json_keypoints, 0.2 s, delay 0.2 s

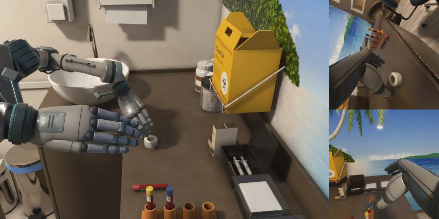R 506 -85 340, 33 68 -66, 93 -10 36, 93, tips 15 -10 122, 21 103 119, 4 105 123, -13 105 119, -28 101 98. L 406 321 76, 39 24 -89, -52 86 0, 76, tips 15 -2 122, 21 -93 122, 4 -93 123, -12 -94 120, -28 -93 103. Camera 734 -501 644, -24 84 -49, 96 28 0
{"right": {"points": [467.2, -166.1, 419.1, 453.8, -79.0, 320.0, 558.8, -90.1, 360.6], "thumb": [14.8, -9.7, 122.0], "index": [21.3, 103.4, 119.1], "middle": [3.9, 105.1, 122.9], "ring": [-12.6, 105.4, 119.5], "little": [-28.4, 101.5, 98.4]}, "left": {"points": [359.5, 292.8, 183.0, 381.6, 362.4, 76.4, 431.1, 280.3, 76.1], "thumb": [15.2, -2.1, 122.2], "index": [21.2, -92.9, 122.1], "middle": [4.1, -93.0, 123.1], "ring": [-12.4, -93.9, 119.8], "little": [-28.2, -93.2, 102.7]}}

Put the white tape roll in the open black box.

{"left": {"points": [374.0, 303.0, 149.0, 399.6, 366.5, 42.4, 441.8, 296.7, 42.2], "thumb": [15.2, -8.1, 122.2], "index": [21.2, -82.8, 123.0], "middle": [4.1, -85.5, 123.1], "ring": [-12.4, -88.5, 119.8], "little": [-28.1, -89.6, 104.2]}}
